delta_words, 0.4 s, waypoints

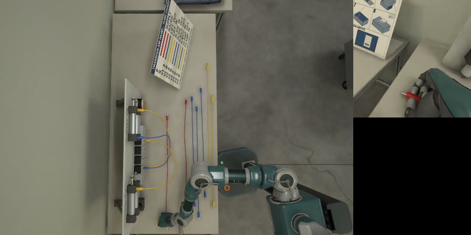R -64 1324 -536, 2 91 -41, -100 0 -5, 0, tips 18 35 106, 19 56 107, 7 44 69, -10 40 62, -21 39 56. Camera 1320, 0 100 7, 100 0 0

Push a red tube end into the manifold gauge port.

R down 1 close 1t501511495i502489494m500500495r500501495l500501497
